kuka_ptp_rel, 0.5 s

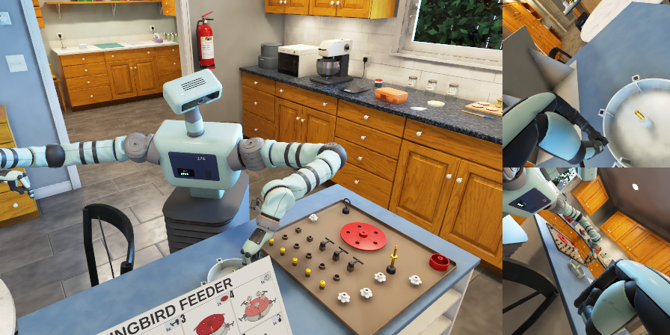R joints 57 83 -15 65 -87 135 56, 481 -410 201, 0 43 -91, -1 91 43, 0, tips 18 37 67, 15 40 105, 5 37 63. L joints 91 92 -72 107 111 -58 27, 564 300 100, 0 -1 -100, -89 46 0, 3, tips 12 -27 104, 13 -48 105, 6 -38 53. Torso joints 155. Base. Camera 1254 429 752, -88 -16 -45, -18 98 -1

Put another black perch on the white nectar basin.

L: PTP_REL {A1 -2.22, A2 -8.85, A3 4.45, A4 -13.48, A5 17.25, A6 -6.68, A7 -29.07}
L: GRIP(0.0)
